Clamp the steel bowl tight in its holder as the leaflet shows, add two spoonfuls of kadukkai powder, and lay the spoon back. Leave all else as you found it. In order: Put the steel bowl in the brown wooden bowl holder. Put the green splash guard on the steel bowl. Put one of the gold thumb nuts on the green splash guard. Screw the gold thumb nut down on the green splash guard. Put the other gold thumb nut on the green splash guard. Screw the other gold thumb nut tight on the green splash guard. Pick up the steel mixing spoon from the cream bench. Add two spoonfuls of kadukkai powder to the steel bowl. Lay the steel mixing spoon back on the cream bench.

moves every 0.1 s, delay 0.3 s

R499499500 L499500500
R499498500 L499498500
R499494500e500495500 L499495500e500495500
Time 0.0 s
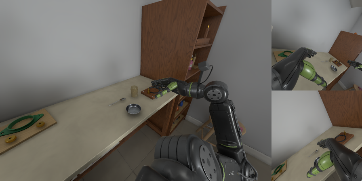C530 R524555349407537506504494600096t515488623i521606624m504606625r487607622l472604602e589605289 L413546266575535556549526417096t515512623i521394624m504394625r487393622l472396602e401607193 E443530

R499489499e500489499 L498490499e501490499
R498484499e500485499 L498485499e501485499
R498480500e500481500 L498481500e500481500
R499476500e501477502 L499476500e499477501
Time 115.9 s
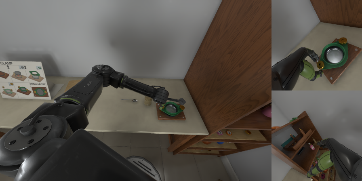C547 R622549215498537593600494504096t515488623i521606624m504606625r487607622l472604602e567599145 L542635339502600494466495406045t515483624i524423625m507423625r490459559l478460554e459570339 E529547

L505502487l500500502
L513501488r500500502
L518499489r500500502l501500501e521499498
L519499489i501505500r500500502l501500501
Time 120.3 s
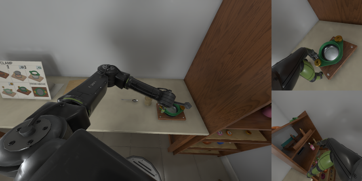C547 R622549215498537593600494504096t515488623i521606624m504606625r487607622l472604602e567599145 L547634333498600495467494406050t515485624i524422625m506417625r490460566l478461559e468570338 E529547

L493502481m500512499
L486502480m499514498
L475500485m498510499
L469497494m499500500
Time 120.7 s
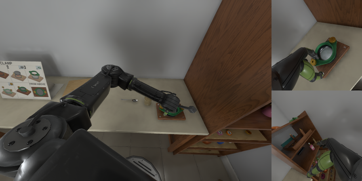C547 R622549215498537593600494504096t515488623i521606624m504606625r487607622l472604602e567599145 L548634327498600494466494406050t515485624i524422625m508418626r490460566l478461559e470570337 E529547

L467497512m500496501
L471499526m500495501e464490505
L485499532
L501500530
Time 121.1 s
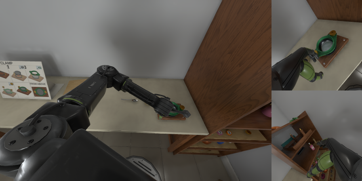C547 R622548215498537593600494504096t515488623i521606624m504606625r487607622l472604602e567599145 L536634325498600494466494406047t515485624i524422625m506425625r490460566l478461559e461571339 E529547

L513501519
L519503507
L519502496
L517501491
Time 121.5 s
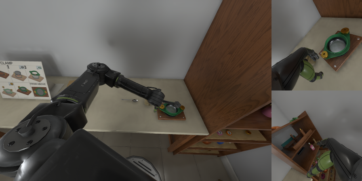C547 R622549215498537593600494504096t515488623i521606624m504606625r487607622l472604602e567599145 L535634337498600493466493406048t515485624i524422625m506422626r490460566l478461559e456568339 E529547

L518499489e520500498
L518499488
L515500488i500506500
L511501486
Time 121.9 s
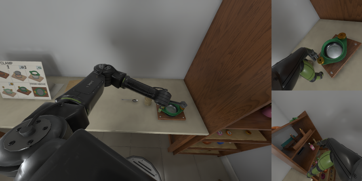C547 R622549215499537593600494504096t515488623i521606624m504606625r487607622l472604602e567599145 L543635335498600494467494406051t515485624i524417625m506421626r490460566l478461559e464569338 E529547

L505502484i500501500m501506499
L500502483i500499500m501509499
L493502481m500512498
L486502480m499513498
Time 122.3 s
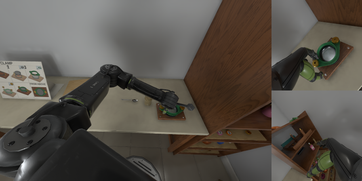C547 R622549215498537593600494504096t515488623i521606624m504606625r487607622l472604602e567599145 L548634331498600495467494406052t515485624i524423625m506413626r490460566l478461559e470570337 E529547

L475500485m498510498
L469496494m499500500e477496505
L467497511m500496501e468492506
L471498526e464490505
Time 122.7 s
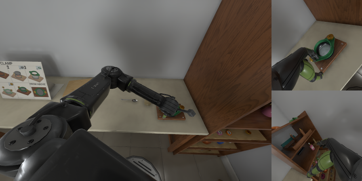C547 R622549215498537593600494504096t515488623i521606624m504606625r487607622l472604602e567599145 L543635324498600494466494406046t515485624i524422625m506426624r490460566l478461559e467572338 E529547

L485500532m500497501e475492503
L499500530
L504499518
L502498507
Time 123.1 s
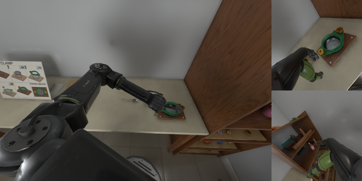C547 R622549215498537593600494504096t515488623i521606624m504606625r487607622l472604602e567599145 L533634332498600494466493406048t515485624i524422625m506422625r490460566l478461559e455568340 E529547

hold
hold
L508502501
L517504501
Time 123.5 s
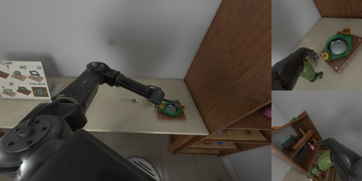C547 R622549215498537593600494504096t515488623i521606624m504606625r487607622l472604602e567599145 L534634337498600493466493406048t515485624i524422625m506422625r490460566l478461559e454567340 E529547

L519503496
L517501491
L518499489
L518499488e521500497
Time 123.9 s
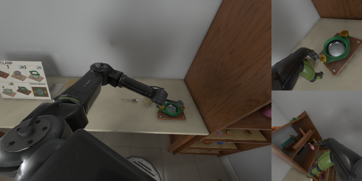C547 R622548215498537593600494504096t515488623i521606624m504606625r487607622l472604602e567599145 L539635336497600494467493406049t515485624i523421625m506422625r490460566l478461559e460569339 E529547

L514500488i501505500
L511501487m501504499
L505502485i500501500m501507499
L500502483m501510499
